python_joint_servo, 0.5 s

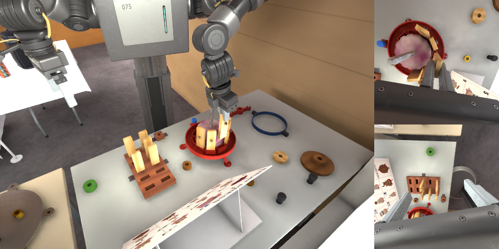R joints 135 36 -127 119 -67 27 -135, 460 -280 380, 0 0 -100, -84 -54 0, 110. L joints 111 13 -128 102 -68 17 100, 503 208 225, -7 23 -97, 95 31 0, 11. Torso joints 785. Base. Camera 1011 -44 669, -74 16 -65, 24 97 -3
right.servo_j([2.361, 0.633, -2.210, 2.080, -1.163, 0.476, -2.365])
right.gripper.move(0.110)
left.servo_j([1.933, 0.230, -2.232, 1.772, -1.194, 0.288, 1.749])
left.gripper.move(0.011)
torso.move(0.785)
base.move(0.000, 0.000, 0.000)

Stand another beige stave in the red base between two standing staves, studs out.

right.servo_j([2.358, 0.633, -2.210, 2.082, -1.161, 0.473, -2.363])
left.servo_j([1.780, 0.223, -2.234, 1.703, -1.179, 0.165, 1.731])
left.gripper.move(0.000)
torso.move(0.787)
